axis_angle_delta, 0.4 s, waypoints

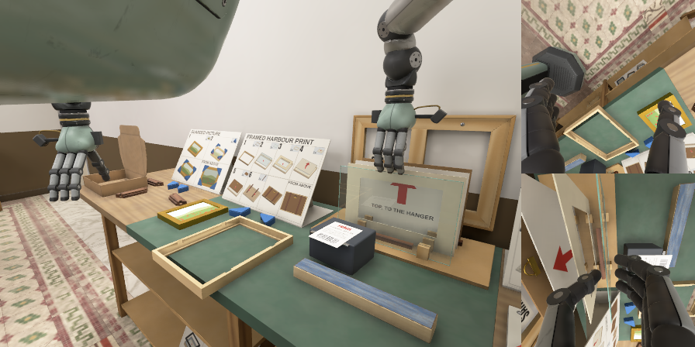R 639 -342 228, 0 -1 -100, -87 49 -1, 19, tips 0 -19 145, 23 18 147, 0 18 147, -23 18 147. L 460 389 193, 0 -1 -100, 97 26 0, 126, tips 0 84 140, 23 -83 142, 0 -82 142, -23 -82 142. Base. Camera -51 -179 368, 94 23 -24, 24 -97 -2

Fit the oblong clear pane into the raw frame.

right position: 0.0 -0.2 -2.3; rotation: -0.66 -0.65 -0.37 0.2; gripper: 0.4; thumb: 0.0 1.2 -0.4; index: 0.0 -0.7 -0.2; middle: 0.0 -0.8 -0.2; ring: 0.0 -0.7 -0.2
left position: 0.0 0.0 0.0; thumb: 0.0 -0.1 0.0; index: 0.0 0.0 0.0; middle: 0.0 0.0 0.0; ring: 0.0 0.0 0.0
base: 0.0 0.0 0.0
